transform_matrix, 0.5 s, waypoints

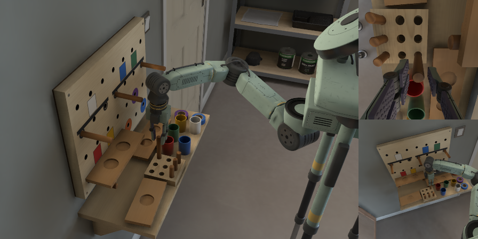R 737 71 139, 0 -1 -100, 100 0 0, 30. Base. Camera 311 1156 1100, 24 -76 -60, -95 -31 2
matrix: 0.001 1.000 0.005 0.737 1.000 -0.001 -0.006 0.071 -0.006 0.005 -1.000 0.139; gripper: 0.030
base: 0.000 0.000 0.000

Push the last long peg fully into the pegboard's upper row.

matrix: 0.001 1.000 0.006 0.737 1.000 -0.001 -0.005 0.071 -0.005 0.006 -1.000 0.125; gripper: 0.000
